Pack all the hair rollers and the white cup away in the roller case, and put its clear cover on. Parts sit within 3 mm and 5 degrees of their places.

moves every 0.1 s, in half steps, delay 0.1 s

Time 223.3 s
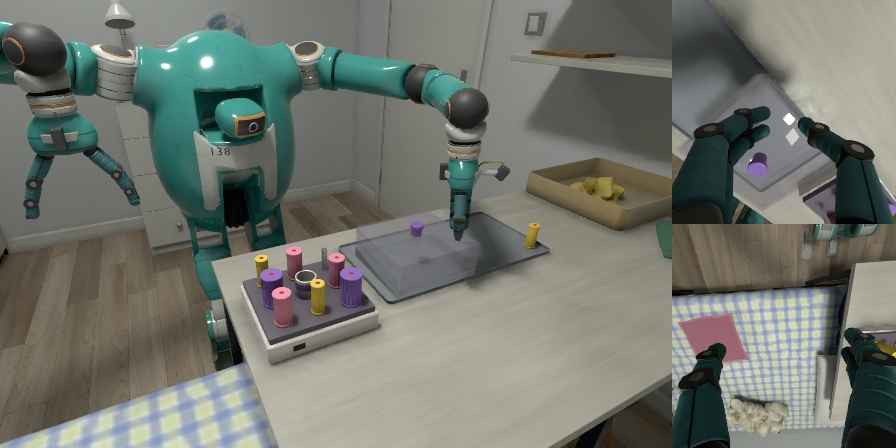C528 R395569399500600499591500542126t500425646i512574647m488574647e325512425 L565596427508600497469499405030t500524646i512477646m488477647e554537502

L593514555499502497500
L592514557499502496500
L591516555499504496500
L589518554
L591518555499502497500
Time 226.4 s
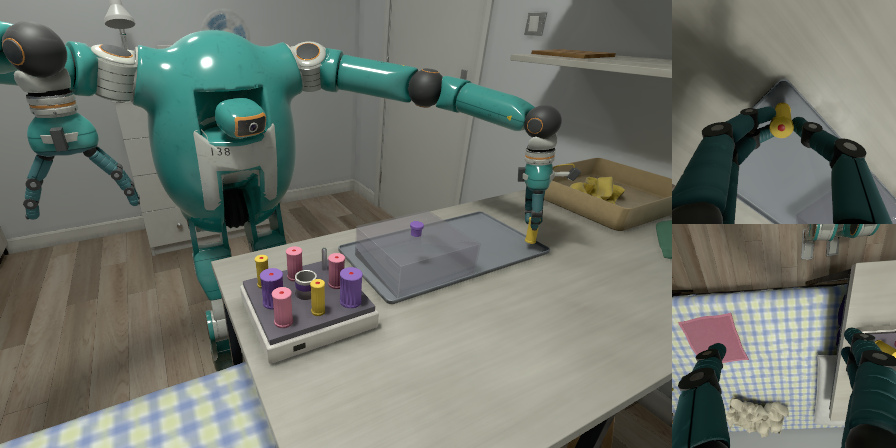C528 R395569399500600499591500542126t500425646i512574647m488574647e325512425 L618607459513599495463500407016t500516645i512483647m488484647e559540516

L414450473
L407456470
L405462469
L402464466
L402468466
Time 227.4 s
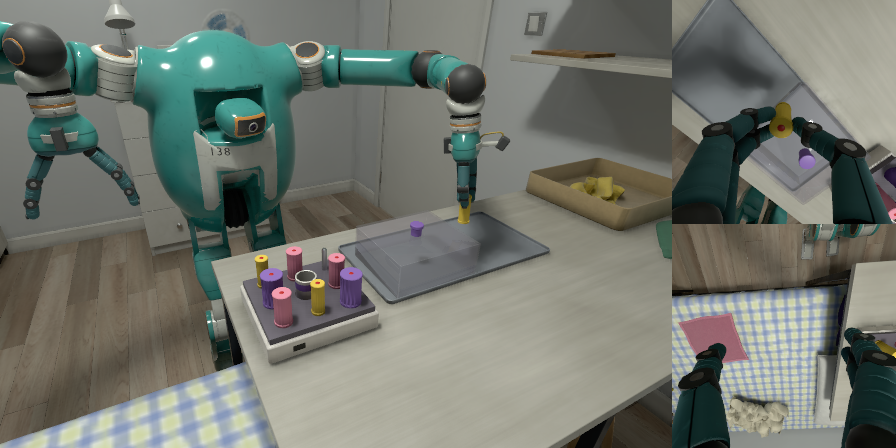C528 R395569399500600499591500542126t500425646i512574647m488574647e325512425 L567587442513599495463501407016t500516645i512483647m488484647e561530520

L400490465
L397494467
L397496467501500503500
L398500465
L398502465
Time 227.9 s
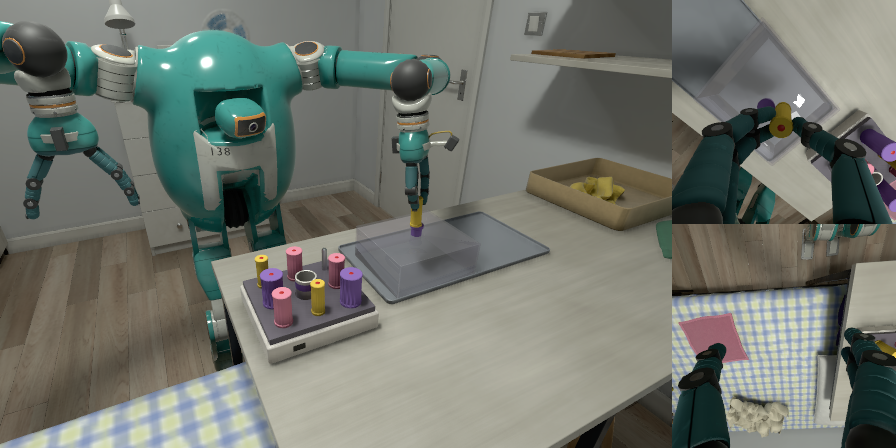C528 R395569399500600499591500542126t500425646i512574647m488574647e325512425 L539584433513599496463501407016t500516645i512483647m488484647e556532506

L400504465
L399506467
L397510467499500502500
L400512465
L411510470
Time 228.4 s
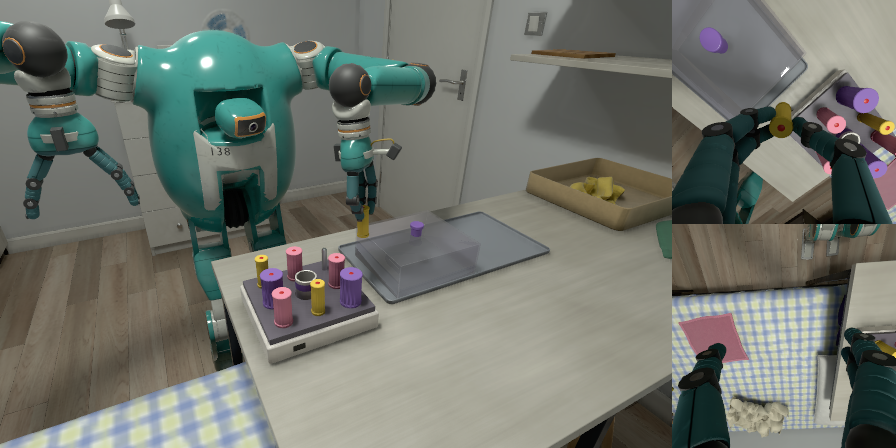C528 R395569399500600499591500542126t500425646i512574647m488574647e325512425 L510586423512599496463501407016t500516645i512483647m488484647e545535487

L432508477
L456504486
L482502496
hold
hold
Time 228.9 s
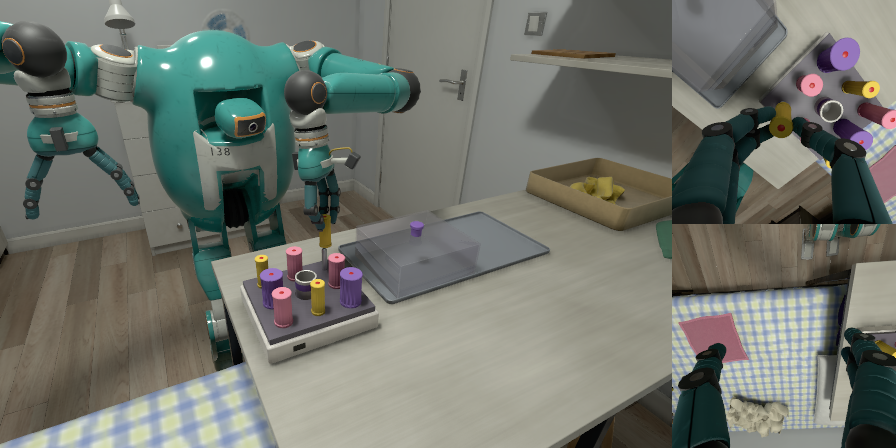C528 R395569399500600499591500542126t500425646i512574647m488574647e325512425 L494588418512599496463501407016t500516645i512483647m488484647e536537477

L500500500
L499502497502500501500
L499508497507500505500
L499514497509500505500
L498518499
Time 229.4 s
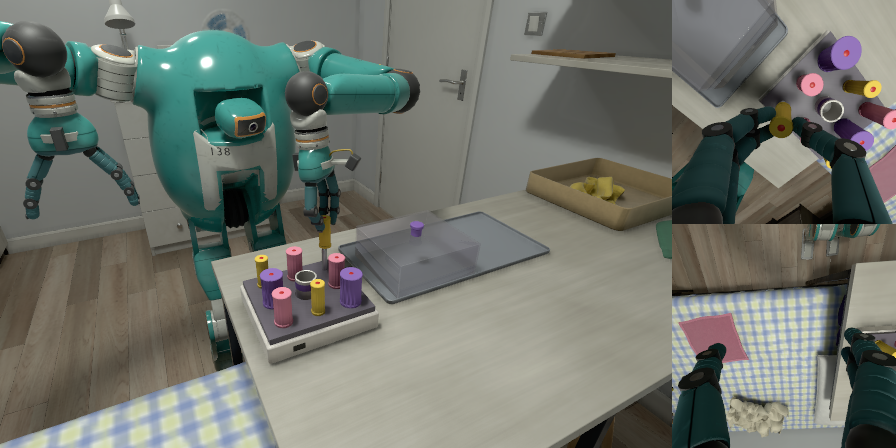C528 R395569399500600499591500542126t500425646i512574647m488574647e325512425 L494588418510599498463502407016t500516645i512483647m488484647e535537477

L500522500
L500528500
L500536500
L500542500
L500540500
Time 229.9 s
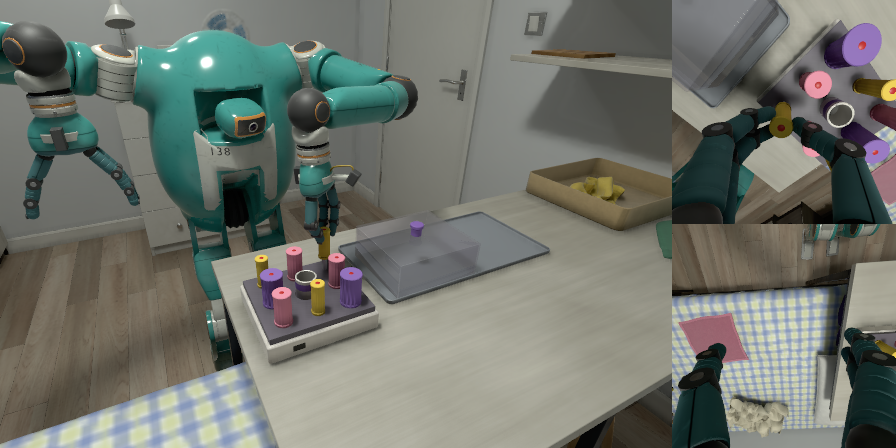C528 R395569399500600499591500542126t500425646i512574647m488574647e325512425 L494596418509600500463504407016t500516645i512483647m488484647e535541477

L500530500
L500518500t500490497i500509497m500510496
L500508500
hold
hold
